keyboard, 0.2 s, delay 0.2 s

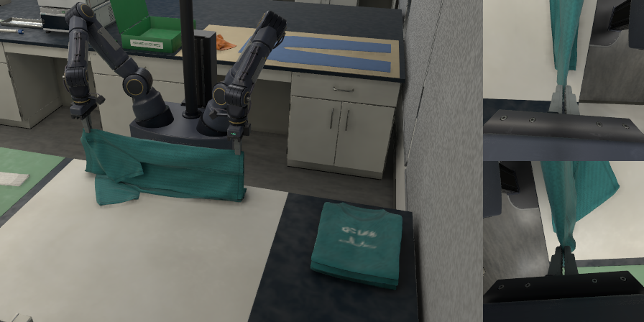R -596 904 1677, 1 100 6, -26 6 -96, 4. L -7 904 1515, 2 100 5, 26 -6 96, 4. Base. Camera 1128, 0 53 85, 100 0 0

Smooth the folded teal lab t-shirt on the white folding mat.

R> a4 f16 s16 i2 x2 L> a4 f16 s15 i2 l1 x4
